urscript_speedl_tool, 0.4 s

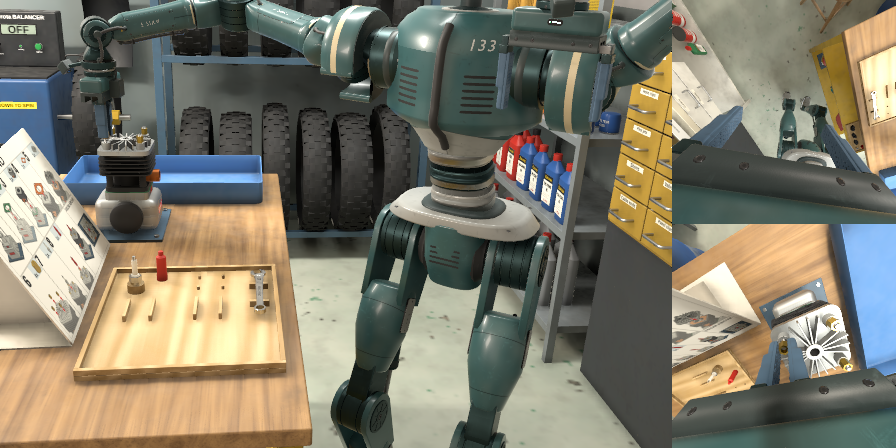R -488 380 1497, 1 100 1, 8 -1 100, 12. L 284 177 914, 0 100 0, -86 0 51, 110. Base. Camera 617, 1 36 93, 100 -3 0

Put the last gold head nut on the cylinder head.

speedl(in_tool([0.001, 0.000, 0.008, 0.00, 0.00, 0.00]), a=5) # right
rq_move(255) # right
speedl(in_tool([0.000, 0.000, 0.000, 0.00, 0.00, 0.00]), a=5) # left
rq_move(0) # left
set_base([0.000, 0.000, 0.000])
